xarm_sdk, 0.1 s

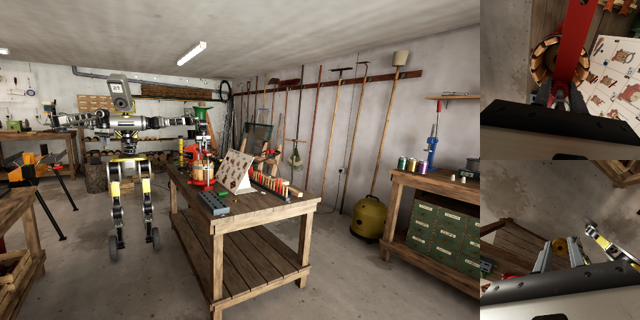R 451 -127 1099, 0 0 -100, -71 -71 0, 29. L 453 514 1038, 0 0 -100, -1 100 0, 32. Base. Camera 2093 -7 1346, -87 45 -21, 45 89 3
right.set_servo_cartesian([450.7, -127.3, 1098.6, 179.9, 0.0, -44.9])
right.set_gripper_position(222)
left.set_servo_cartesian([453.4, 513.7, 1037.9, 179.9, -0.1, -179.2])
left.set_gripper_position(245)
base.move(0.0, 0.0, 0.0)

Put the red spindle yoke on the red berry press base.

right.set_servo_cartesian([450.1, -127.8, 1099.1, 180.0, 0.0, -44.9])
right.set_gripper_position(0)
left.set_servo_cartesian([452.6, 513.1, 1026.9, 179.9, 0.0, -179.1])
left.set_gripper_position(165)
base.move(0.0, 0.1, 0.0)
